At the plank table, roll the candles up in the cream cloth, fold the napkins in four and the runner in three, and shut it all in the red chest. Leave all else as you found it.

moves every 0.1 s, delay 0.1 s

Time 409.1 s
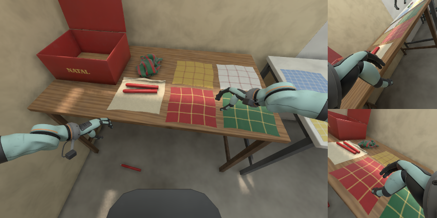C553 R560606340452587502493493600042t512512604i518566605m503567605e629546263 L439623319531594513445529422042t512488604i517433605m503433605e367553249 E500546

R496499506502501504500 L517469516493494487500
R496499506501502505500 L524479521493494486500
R496499505501502505500 L529488526493494487500
R495498505501502504500 L531495528494494488500
R496499506501502504500 L532499529494494488500
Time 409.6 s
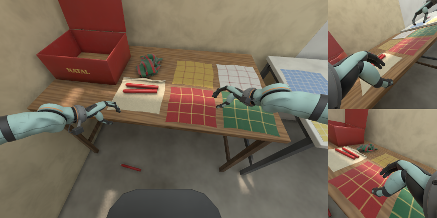C553 R557606343445583506496491600042t512512604i518566605m503567605e628550264 L453613331552585505462528412042t512488604i517433605m503433605e371558261 E500546

R496499505502502505500 L533501529495494489500
R496499505502502505500 L534501529495494489500
R496499505501502504500 L533501530495494489500
R495499505501502504500 L533501530495494489500
R495499506502502505500 L532502529494494489500
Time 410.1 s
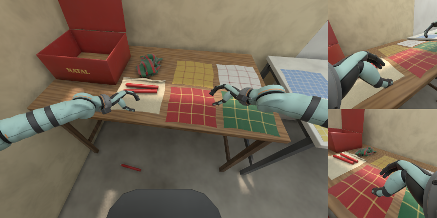C553 R554607347438578510501488599042t512512604i518566605m503567605e627555265 L473613348569573501477524406042t512488604i517433605m503433605e384574275 E500546

R495499505501502505500 L532502529494494489500
R496499505501502505500 L533502529495494489500
R496499505501502505500 L531502528495494489500
R496499504501501503500 L524501522496494492500
R497498502501501502500 L516501515498496495500
